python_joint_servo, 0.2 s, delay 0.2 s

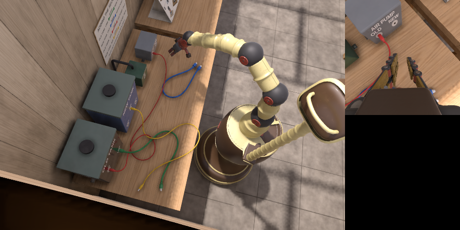R joints 20 10 41 75 -3 28 8, 704 -254 120, 39 -17 -90, -42 -91 -1, 26. Torso joints 109. Base. Camera 347 668 1454, 11 -35 -93, -90 -43 5
arm.servo_j([0.351, 0.176, 0.723, 1.311, -0.060, 0.483, 0.137])
arm.gripper.move(0.026)
torso.move(0.109)
base.move(0.000, 0.000, 0.000)

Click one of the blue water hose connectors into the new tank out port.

arm.servo_j([0.300, 0.047, 0.845, 1.348, -0.527, 0.554, 1.018])
arm.gripper.move(0.030)
